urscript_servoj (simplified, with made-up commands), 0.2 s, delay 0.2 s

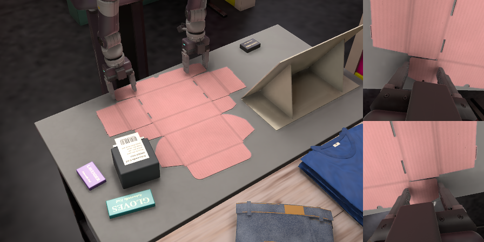R joints -7 45 47 102 -6 -23 12, 329 -148 21, 14 6 -99, 1 -100 -6, 74. L joints -5 45 47 103 -7 -23 12, 324 158 23, 13 -6 -99, 2 -100 6, 74. Torso joints 799. Base. Camera 1474 -464 1029, -64 31 -71, 45 90 -1
right: servoj([-0.1187, 0.7874, 0.8212, 1.7784, -0.1079, -0.3937, 0.2141])
right: rq_move(55)
left: servoj([-0.0787, 0.7788, 0.8260, 1.7982, -0.1136, -0.4052, 0.2075])
left: rq_move(55)
set_torso([0.799])
set_base([0.000, 0.000, 0.0000])

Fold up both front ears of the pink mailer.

right: servoj([-0.1637, 0.6741, 0.7985, 1.8757, -0.1487, -0.3640, 0.3011])
right: rq_move(60)
left: servoj([-0.1270, 0.6676, 0.8009, 1.8913, -0.1432, -0.3681, 0.2867])
left: rq_move(59)
set_base([0.000, 0.000, -0.0004])
